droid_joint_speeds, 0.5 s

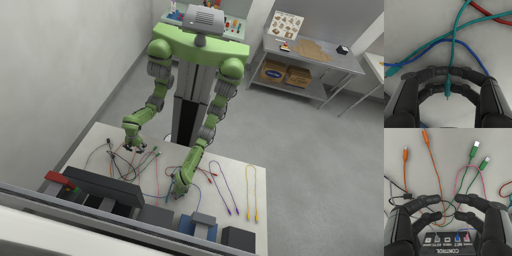R joints 5 -29 78 72 105 165 10, 442 -229 130, 5 0 -100, 0 100 0, 22, tips 18 -19 131, 18 19 131, -18 19 130, -18 -19 131. L joints -11 15 35 49 138 121 117, 577 103 -2, 1 1 -100, -85 53 0, 0, tips 18 8 131, 18 -6 131, -18 -12 130, -18 11 130. Torso joints 747. Base. Camera 893 94 1124, -59 -2 -81, -23 96 14

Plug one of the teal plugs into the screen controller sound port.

[0.00, -0.01, 0.00, 0.00, 0.00, 0.00, 0.00, 0.82, 0.000, 0.000, 0.000, 0.000, 0.000, 0.000, 0.000, 0.000, 0.000, 0.000, 0.000, 0.000, 0.00, -0.04, 0.07, 0.03, -0.05, 0.08, -0.06, 1.00, 0.001, -0.021, -0.020, 0.000, 0.026, -0.035, 0.000, 0.026, -0.032, 0.000, -0.027, -0.032, 0.000, 0.000, 0.000, 0.000]
